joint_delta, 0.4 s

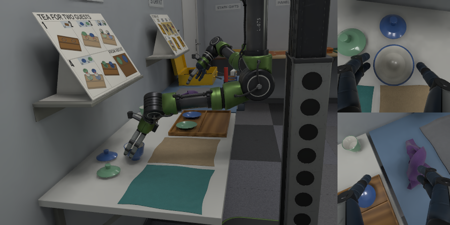R joints 58 -9 116 52 -104 54, 392 -467 182, 52 -20 -83, -34 -94 1, 101, tips 0 -60 146, 12 59 147, -12 59 147. L joints 8 -8 94 48 -69 58, 519 196 52, 53 0 -85, 0 -100 0, 102, tips 0 60 145, 12 -59 147, -12 -60 147. Torso joints 738. Base. Camera 93 1190 511, 26 -92 -29, -97 -25 -7

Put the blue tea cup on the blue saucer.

R500500500500500500501t500499500i500500500m500501500 L499503492501504496491t500491500i500507500m500508500 B500500500
